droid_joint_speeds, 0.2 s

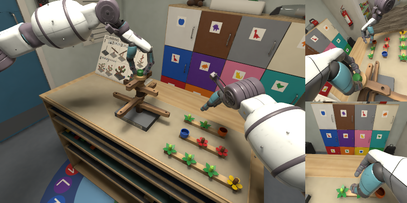R joints 129 56 -83 97 -108 57 -107, 899 -243 153, 14 47 -87, 96 -30 -1, 13, tips 21 35 153, 23 81 155, 9 55 93. L joints 141 39 -80 89 98 -72 3, 822 73 273, 0 1 -100, -65 76 1, 22, tips 24 -37 153, 34 -80 155, 8 -79 154. Torso joints 266. Base. Camera 277 -255 572, 73 34 -59, 46 -88 7

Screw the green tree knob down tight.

[-0.01, 0.00, 0.00, 0.00, 0.00, -0.01, 0.00, 0.89, 0.000, 0.000, 0.000, 0.000, 0.000, 0.000, 0.000, 0.000, 0.000, -0.51, -0.29, 0.75, -0.58, 0.53, -0.67, -1.82, 0.94, -0.004, 0.013, 0.005, 0.001, -0.009, 0.001, 0.000, 0.000, 0.000, 0.003, 0.000, 0.000, 0.00]
